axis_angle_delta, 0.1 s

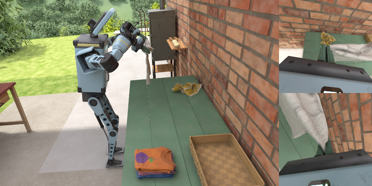R 454 -227 1283, 75 17 -64, 66 -11 74, 3. L 458 205 1294, 80 -20 -57, -24 -97 0, 3. Base. Camera 380 -1815 1717, -1 89 -45, 100 -3 -9

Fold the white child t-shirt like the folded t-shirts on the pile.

right position: 0.0 -0.1 0.6; rotation: -0.76 -0.61 -0.23 2.9; gripper: 0.4
left position: 0.1 0.4 -0.4; rotation: 0.05 -0.25 0.97 1.5; gripper: 0.5
base: 0.0 0.0 0.0
